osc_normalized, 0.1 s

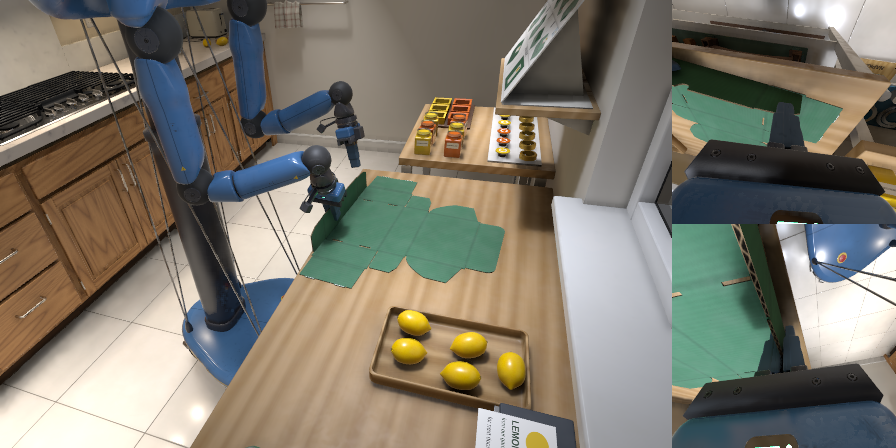R 385 -31 44, 4 34 -94, -99 14 1, 7. L 392 193 100, 23 -19 -95, 13 98 -16, 0. Base. Camera 742 -1033 728, -28 78 -56, 95 29 -6

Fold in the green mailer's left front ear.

[0.000, 0.000, 0.000, 0.000, 0.000, 0.000, 0.99, 0.043, -0.004, -0.064, 0.000, 0.011, 0.004, 0.98, 0.000, 0.000, 0.000]
